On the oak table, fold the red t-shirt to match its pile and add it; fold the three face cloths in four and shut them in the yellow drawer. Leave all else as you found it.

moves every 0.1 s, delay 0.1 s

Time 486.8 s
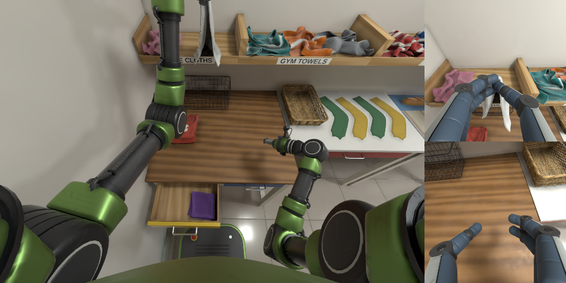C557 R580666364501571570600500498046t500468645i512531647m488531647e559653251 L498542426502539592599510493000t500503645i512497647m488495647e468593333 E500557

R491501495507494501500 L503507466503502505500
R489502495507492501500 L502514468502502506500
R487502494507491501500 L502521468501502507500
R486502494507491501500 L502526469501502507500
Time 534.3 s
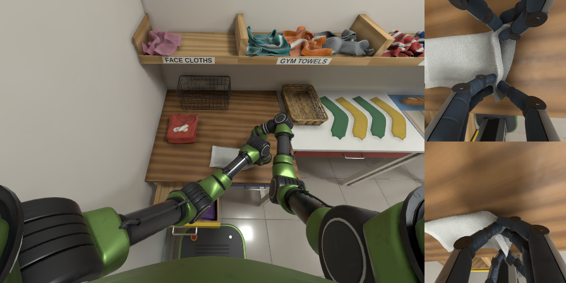C558 R555703369481597484595513471000t500501644i512511641m488513649e563645288 L551703345482596523595523478001t500511645i512494647m488492647e481642277 E500557

Rt500513493i500508503m500477491
Rt500511494i500509503m500478492
R499499500
hold
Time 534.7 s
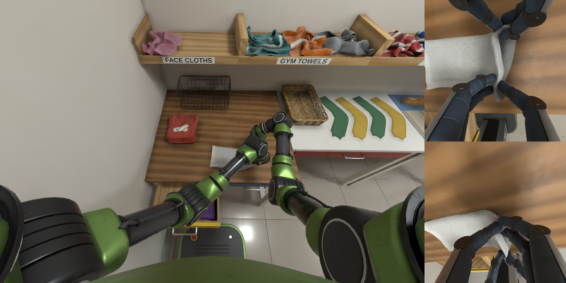C558 R554702369483597485595512471000t500501644i512515643m488513649e563646287 L550702345484596524595522477001t500511645i512494647m488492647e479643276 E500557

R498498500500500499500t500512493
R496496499 L496496499500500498500
R492492499501500497500i500501500 L492492499501501497500
R487487500501499496500t500514492i500499500m500477491 L486487500501502494500
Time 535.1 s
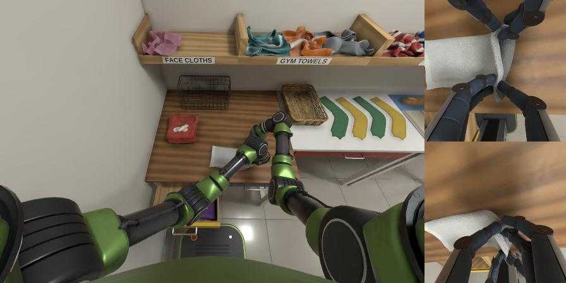C558 R554701369483597484595512471000t500500644i512519644m488512649e562646287 L550701345484596524595521477001t500511645i512494647m488492647e479643276 E500557

R482484500502499494500t500513493i500500499m500478491 L482484500502503493500
R477482501502499493500i500501500 L477482500502503491500
R473482501503500492500i500501500 L472483501502503490500
R470484502503499492500t500515491i500498500m500476490 L469485501502503489500m500513495
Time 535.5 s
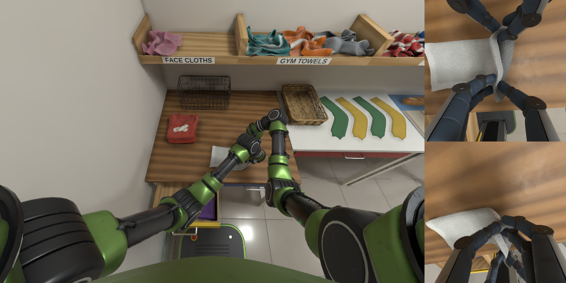C558 R549697369489598486596506472000t500500644i512519644m488512649e559647286 L545697345493596526596514475001t500511645i512494647m488492647e472647273 E500557

R468487502502499492500t500518489i500495499m500474488 L468487501502503489500
R467491502502499492500t500521486i500493498m500471486 L467491501502503489500
R467494502502499492500t500518489i500497499m500474488 L466494502502504489500
R466497501503499491500t500521486i500496498m500471486 L465497502502504489500t500483492i500515493m500515493
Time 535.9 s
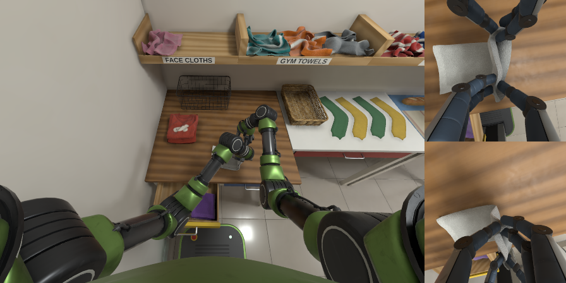C557 R544687374499599489596498472000t500501644i512516643m488512649e558643290 L540687351507596528595502470001t500511645i512494647m488492647e466647273 E500557

R466499502503499491500t500523484i500494498m500469485 L465499501502504489500t500481490i500517491m500518491
R466503501503500491500t500518489i500499500m500473488 L466503501502503488500t500482491i500516492m500517492
R467507502503500492500t500513493i500505502m500478491 L466507501503504488500t500481490i500517491
R469512501503499491500t500514492i500505502m500477490 L468512501503504488500t500478488i500519490m500519490
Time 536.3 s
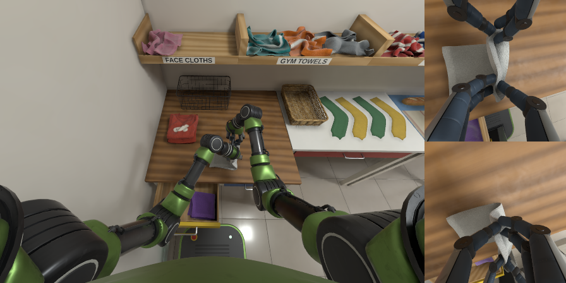C557 R532687375510599492595488473000t500501644i512513642m488512649e552642290 L528687352522593530593489466001t500511644i512494647m488492647e457650267 E500557

R471515502503499491500t500517490i500502501m500474489 L470516501503504487500t500475486i500521488m500522489
R474520501503499490500t500519488i500498499m500472487 L473521500502504487500t500473484i500523487m500524487
R478523501504499490500t500522485i500495498m500470485 L477524500502504487500t500472483i500524486m500525487
R483525501504499491500t500524483i500493497m500467484 L482526500502504487500
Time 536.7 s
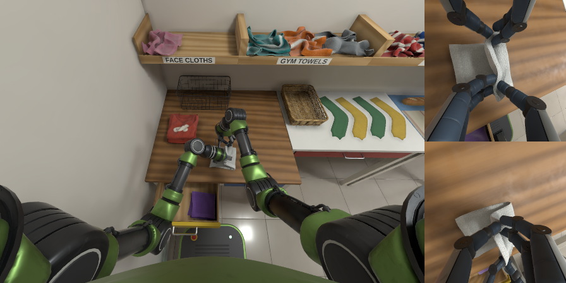C557 R522692376522597495594478473000t500501644i512516643m488512649e547642291 L518692353537587532589476461000t500511644i512495647m488492647e452652261 E500557

R488524501503499492500t500527481i500491497m500465482 L488525499503503488500
R493521500502499493500 L493522499502503491500
R497516500502499495500t500526481 L496517498502502493500
R500510500 L499510498
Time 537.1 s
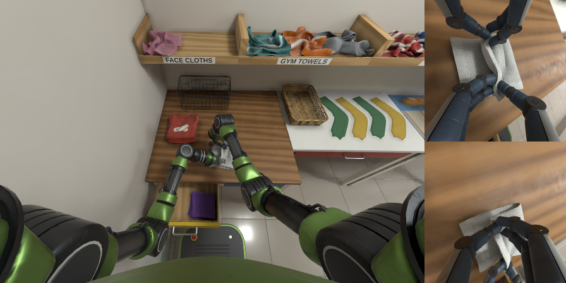C557 R517701377532595498591468474000t500501644i512510641m488513649e543641291 L513701353551580532583465457000t500511644i512495647m488493647e450652259 E500557

R501504500 L500505498
hold
hold
R500500500 L498501498
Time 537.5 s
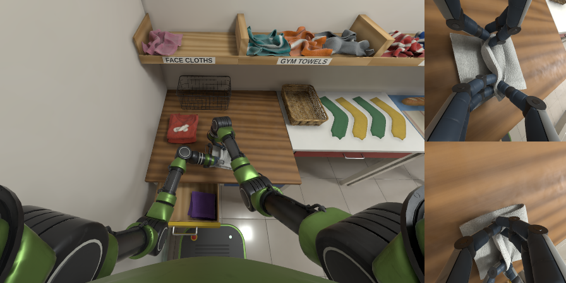C557 R517703377534594499591467474000t500501644i512509641m488513649e542641291 L513703353554578533581462456000t500510644i512495647m488493647e450652260 E500557

R499501500 L495502498
L492503498
R499501499 L492503498
L494502497
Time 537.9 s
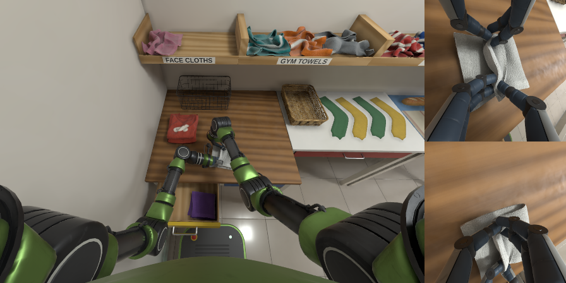C557 R517704377534594499591467474000t500501644i512509641m488513649e542641291 L511704354554577533581462456000t500510644i512495647m488493647e449652260 E500557

hold
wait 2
R501499500t500525481m500465482 L500499498t500473484m500524487
Rt500513490i500503501m500477489 Lt500483490i500513492m500513492
R501498500t500487499i500513504m500500496 L501498498t500504499i500491499m500493499
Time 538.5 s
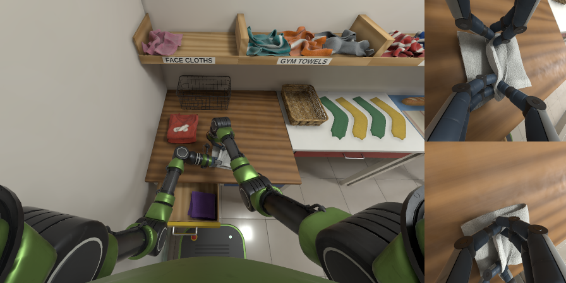C557 R516704377534594499591467474000t500501644i512510641m488513649e542641291 L509704353554578533581462456000t500511644i512495647m488493647e449652259 E500557

R501497500t500473501i500520505m500517497 L501497498t500520501i500477500m500478500
R501496500t500471502i500521505m500521498 L500497498t500524502i500475500m500476500
R500496499t500467502i500520503m500521498 L499497499t500523502i500478500m500479500
R499496499t500484500i500514501m500515498 L499497500t500509501i500490500m500491500
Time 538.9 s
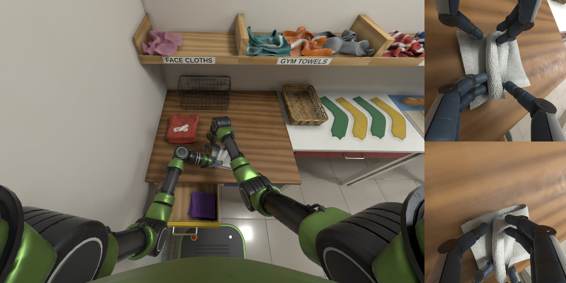C557 R516703377534594499591467474033t500477645i512527646m488527647e542641291 L509703353554578532581462455037t500528645i512474647m488474646e449652259 E500557

R499497499t500494500 L499497500t500501500i500497500
R499496499i500503500m500504500 L499497499i500501500m500501500
R499496499t500510499i500491499m500492500 L499497499
R499496499t500520495i500481496m500482498 L499496499
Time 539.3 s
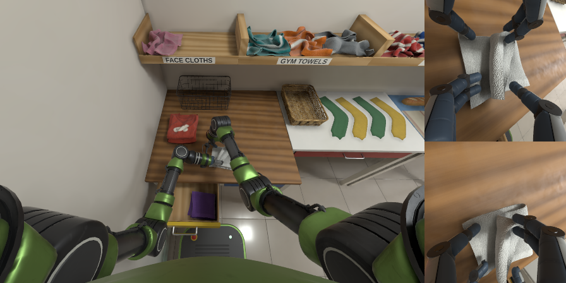C557 R516702377534594499591467474054t500466645i512537647m488537645e542640291 L509702353554578532581462455047t500533645i512468647m488468646e449652259 E500557

R499495499t500529490i500473494m500474495 L499495499
R499494499t500494502i500501501m500500502 L499494499
R499493499m500508503 L499493499
R499491499 L499491499
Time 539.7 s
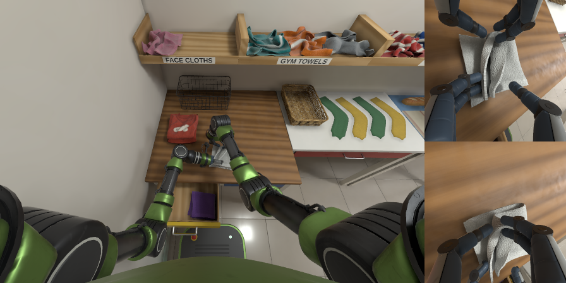C557 R515701377534594499591467474021t500482642i512520644m488521645e542640291 L509701353554578532581462455046t500532645i512469647m488469646e449652259 E500557

R499488499 L499488499
R499485499 L499486500
R499484499m500501500 L499484500
R499485499 L498485499
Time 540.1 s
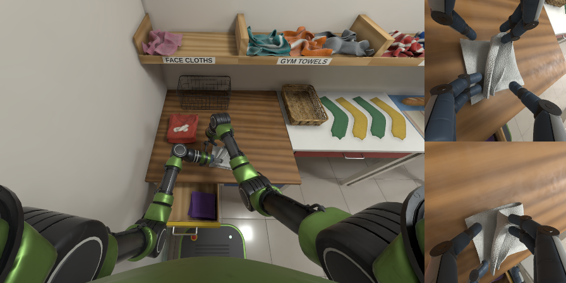C557 R515697377534594499591467474046t500468646i512530647m488530647e542640291 L508697353554578532581462455046t500532645i512469647m488469646e449652258 E500557

R499487499 L499487499
R499491499 L499492499
hold
L500498499
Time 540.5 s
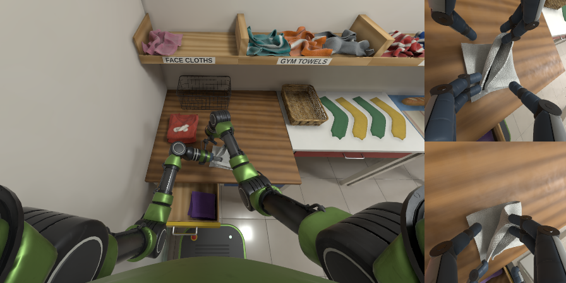C557 R515693377534594499591467474046t500468646i512531647m488531647e541640291 L508693353554578532581462455046t500532645i512469647m488469646e449652258 E500557

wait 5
R501500500 L501500499
hold
R501499499
hold
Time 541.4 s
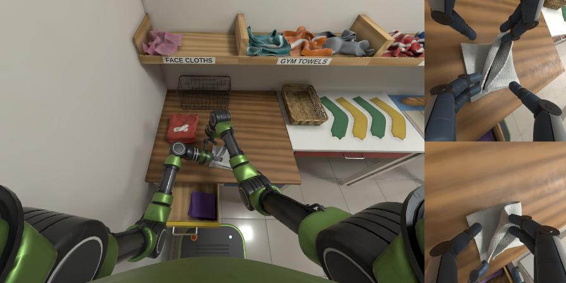C557 R515693377534594499591467474046t500468646i512531647m488531647e541640291 L508693353554578532581462455046t500532645i512469647m488469646e449652258 E500557

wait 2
R499500500t500506500i500495500m500495500 L498498499
R497500500 L495498499
R494500500t500506500i500495500m500495500 L491497498
R491501500t500505500i500495500m500495500 L488496498
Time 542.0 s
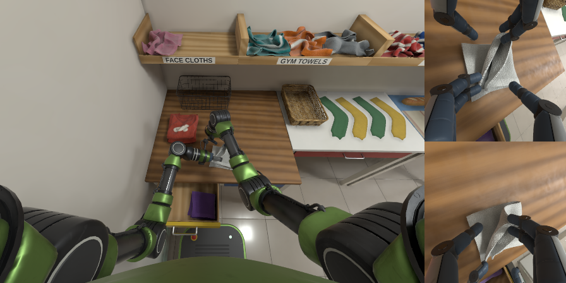C557 R514693377534594499591467474039t500471646i512528647m488528647e541640292 L507693353554578532581462455046t500532645i512469647m488469646e449652258 E500557

R490502500t500504499i500497500m500497500 L485496497
R489503500t500511497i500492498m500492498 L484495497
R489503500t500503499i500498499m500498499 L483495497
R489503500t500507498i500494499m500494499 L483494497
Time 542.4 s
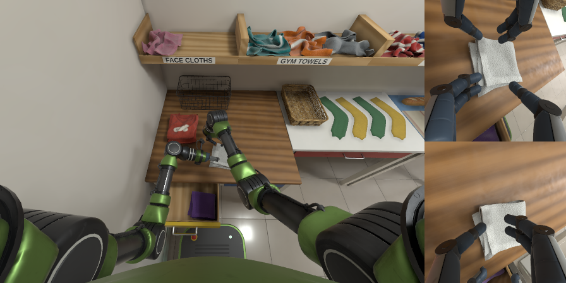C557 R511694377534594499591467474028t500478645i512523646m488523646e540639293 L502691353554578532581462455046t500532645i512469647m488469646e448652256 E500557

R491503500t500496501i500502501m500502501 L483494497
R492504500500500502500 L484494496500498501500
R492505500500500504500 L484494496501497501500
R492505500500500505500 L484494495501496501500
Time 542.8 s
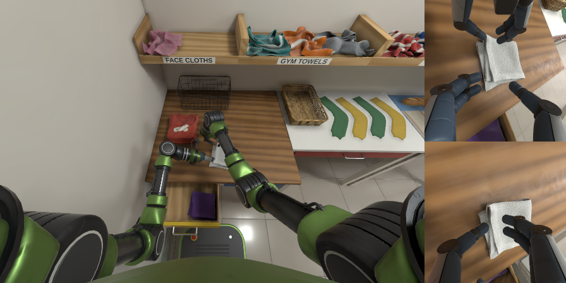C557 R507695378534594499591467474025t500479645i512521646m488521646e538638294 L496689352554578533581462456046t500532645i512469647m488469646e448653255 E500557

R493505500501500505500 L484494494501495501500
R494506500501500505500 L484493494501495502500
R494508499500500505500 L484493494501495502500
R494508499500500505500 L485493494502495502500
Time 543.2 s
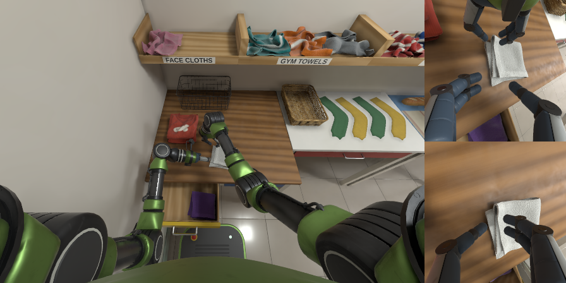C557 R505697378528596500592473473028t500477645i512522647m488522646e538638294 L490687350551578536584464460046t500532645i512469647m488469646e447653250 E500557

R495508500500500505500 L486493494502495501500
R496508500500500505500 L488494493501496501500
R497507500500500504500 L490494494501497501500
R498505499 L493496496501497501500
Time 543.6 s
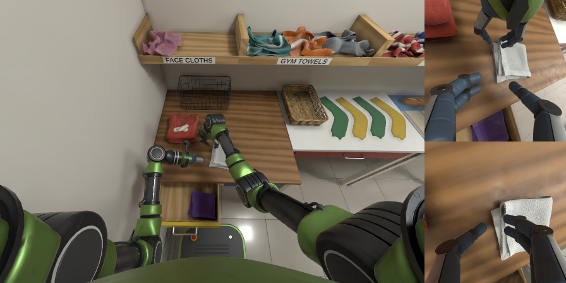C557 R502700378522597499594478474028t500477645i512522647m488522647e539638294 L485685349547578541587466464046t500532645i512469647m488469646e447653246 E500557

L496497497
R500500499501500501500
L500499499
hold
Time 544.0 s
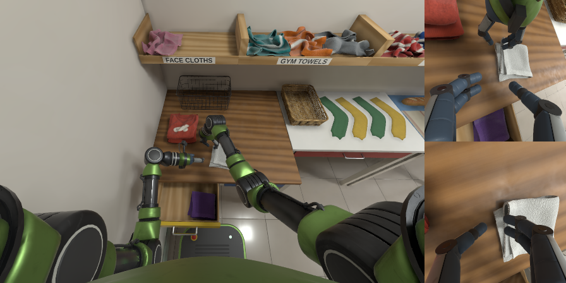C557 R502702378520598499594480474028t500477645i512522647m488522647e539638294 L483684348546578542588467466046t500532645i512469647m488469646e447653244 E500557

hold
R502499499499501498500
R503499499498501496500
R504498499497501493500
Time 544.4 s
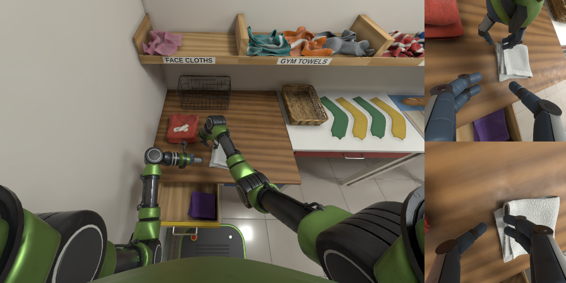C557 R502702378521598499594480473028t500477645i512522647m488522647e539638294 L483684348546578542588467466046t500532645i512469647m488469646e447653244 E500557

R506499499496501490500
R507499498495501488500
R507499499494502486500
R507499499494502485500
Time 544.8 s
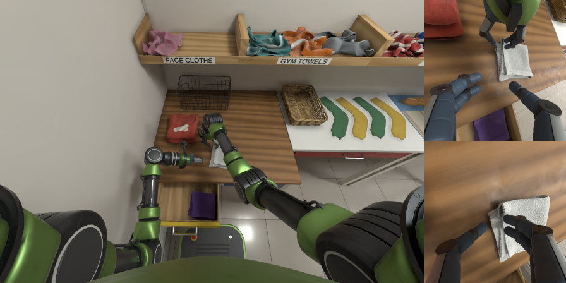C557 R504702378531595495591469473028t500477645i512522647m488522647e536636297 L483684348546578542588467466046t500532645i512469647m488469646e447653244 E500557

R506499499494502486500
R506500499495502488500
R505502499496501491500
R505504499
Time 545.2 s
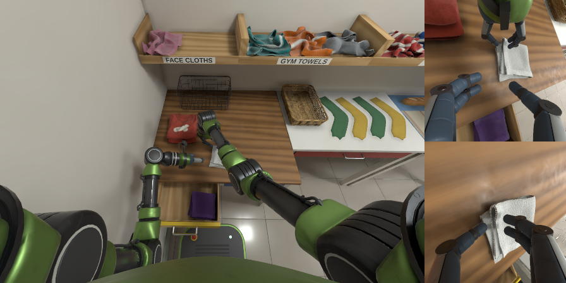C557 R507702378546588487584452474028t500477645i512522647m488522647e532630303 L483684348546578542588467466046t500532645i512469647m488469646e447653244 E500557

R504505499
R503503499
hold
hold
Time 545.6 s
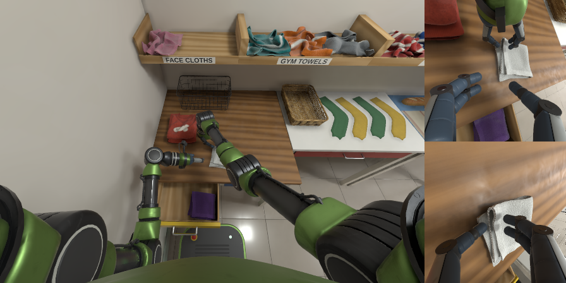C557 R508703378550585485581448475028t500477645i512522647m488522647e530627305 L483684348546578542588467466046t500532645i512469647m488469646e448653244 E500557

R501502499t500503500i500496500m500496500
R502504498t500504500i500495500m500495500
R503504498
R504503498t500504500i500495500m500495500
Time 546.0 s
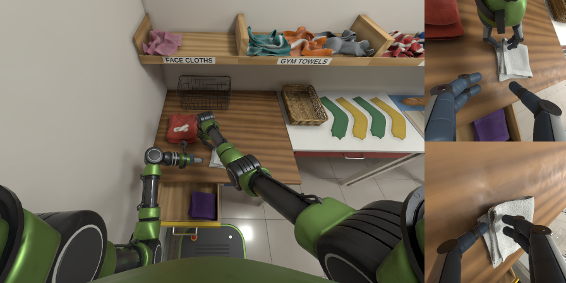C557 R508704378550585485582448475022t500480645i512519647m488519647e530627305 L483684348546578542588467466046t500532645i512469647m488469646e447653244 E500557

R504502498t500504500i500495500m500495500
R504501498i500495500m500495500
R504501498t500504500i500495500m500495500
Rt500504501i500495500m500495500
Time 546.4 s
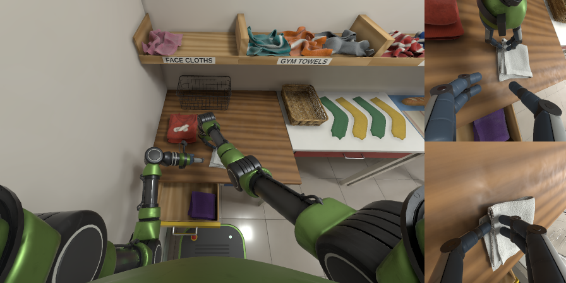C557 R509705377550585485582448475013t500484645i512514647m488514647e531628305 L483684348546578542588467466046t500532645i512469647m488469646e447653244 E500557

R503500498i500495500m500495500
Rt500504500i500495500m500495500
Rt500506500i500495500m500495500
Rt500506500i500494500m500495500
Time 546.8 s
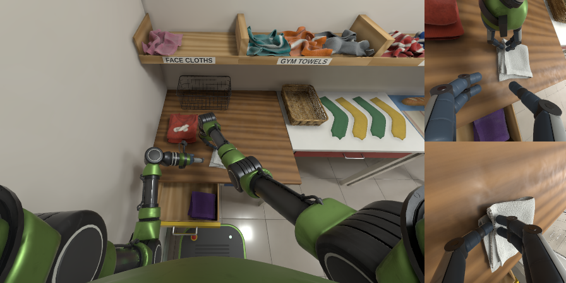C557 R510706377550585485582448475004t500488646i512509647m488509647e532629304 L483684348546578542588467466046t500532645i512469647m488469646e447653244 E500557

Rt500506500i500494500m500494500
Rt500502499i500492499m500493499
Rt500504498i500495498m500496498
Rt500517492i500486493m500487494
Rt500528485i500479488m500479489
Rt500535478i500472483m500473484
Ri500473484
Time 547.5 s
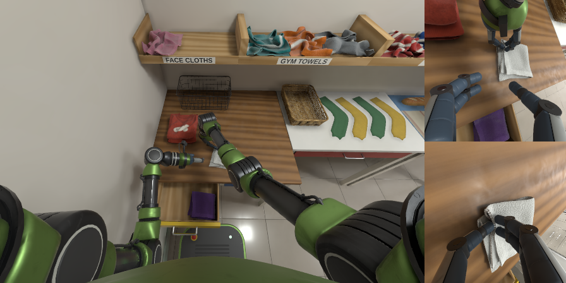C557 R510706377550585485582448475000t500491646i512506648m488507648e532629304 L483684348546578542588467466046t500532645i512469647m488469646e447653244 E500557

Rt500533479
R500499499m500473485
R500497499
R500494499
R500491499
R500489498
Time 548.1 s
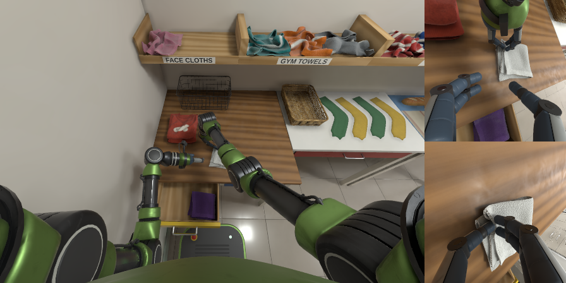C557 R510704377550585485582448475000t500491646i512506648m488507648e532629304 L483684348546578542588467466046t500532645i512469647m488469646e447653244 E500557

R500488497
R499488497
R497490496500497499500
R495492494500495499500
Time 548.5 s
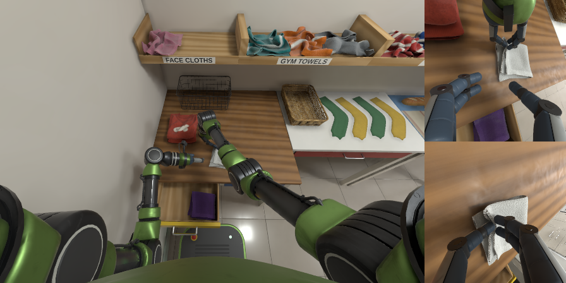C557 R509701377550585485582448475000t500491646i512506648m488506648e532630303 L483684348546578542588467466046t500532645i512469647m488469646e447653244 E500557

R492494491500492500500
R491495489500492500500
R491498490500492500500
R491501492500494500500
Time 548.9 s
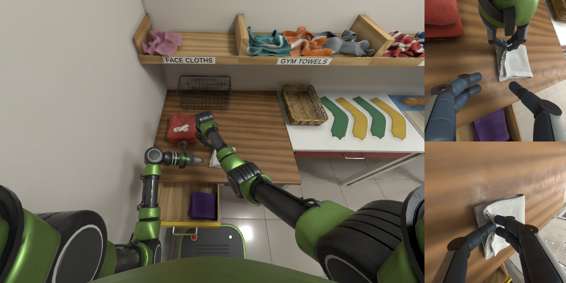C557 R507699374551585490583448482000t500491646i512506648m488506648e531632300 L483684348546578542588467466046t500532645i512469647m488469646e447653244 E500557

R493505494500495500500
R495508495500496500500
R497509496500497500500
R498508497500498500500
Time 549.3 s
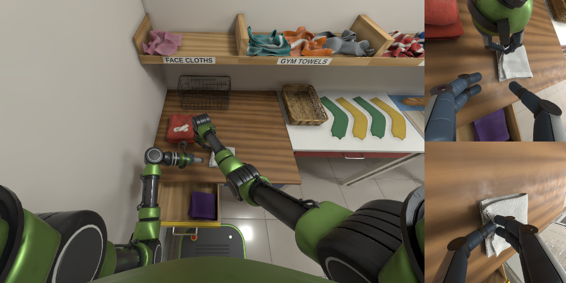C557 R504701372552585493584447487000t500491646i512506648m488506648e530633298 L483684348546578542588467466046t500532645i512469647m488469646e447653244 E500557

hold
hold
hold
R501501499t500532480i500474485m500474485
Rt500521488i500485491m500485491
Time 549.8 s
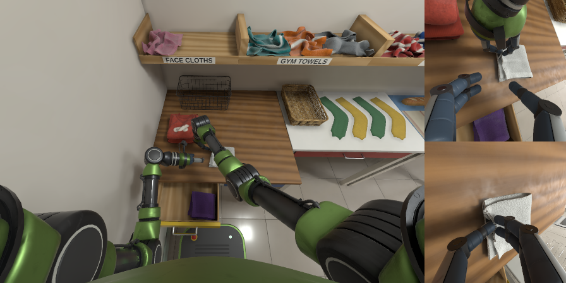C557 R504703372552585493584447488000t500491646i512506648m488506647e530633298 L483684348546578542588467466046t500532645i512469647m488469646e447653244 E500557

R501501499t500497497i500507498m500507498
Rt500480499i500522499m500522499
R499499499t500476500i500524499m500524499
R498497499t500478501i500521500m500521500
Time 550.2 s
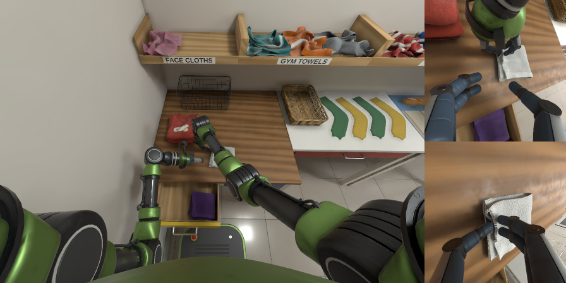C557 R504703372552585493584447488017t500482644i512516646m488517646e530633298 L483684348546578542588467466046t500532645i512469647m488469646e447653244 E500557

R495494499t500491500i500510500m500509500
R493489499t500498500i500503500
R495480499
R498472498500500501500i500499500
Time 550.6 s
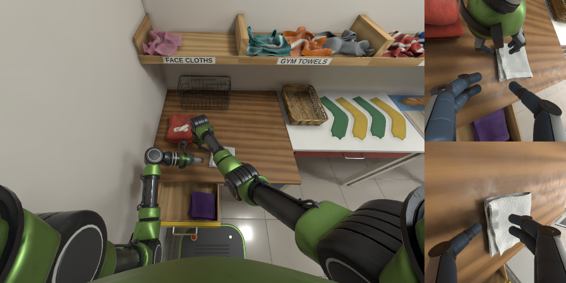C557 R502701372552585493584447488046t500468645i512531646m488531646e529632299 L483684348546578542588467466046t500532645i512469647m488469646e447653244 E500557

R502471497501499503500
R505475495501499507500t500501500
R509482494502499512500
R512487494503499516500
